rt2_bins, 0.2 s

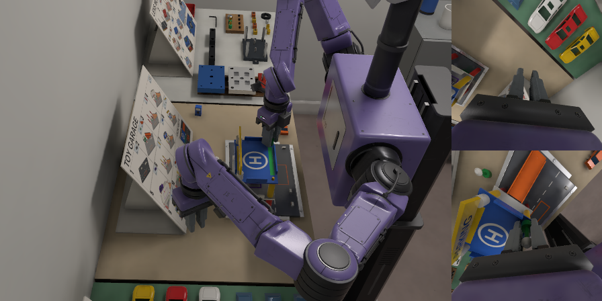R 271 -78 160, -1 0 -100, -70 -72 1, 20. L 468 241 172, 0 0 -100, 86 52 0, 17. Base. Camera 438 909 1058, -3 -72 -69, -100 -1 6

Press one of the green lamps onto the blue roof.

0 128 128 130 128 128 128 254 128 128 128 128 128 128 210 128 128 128
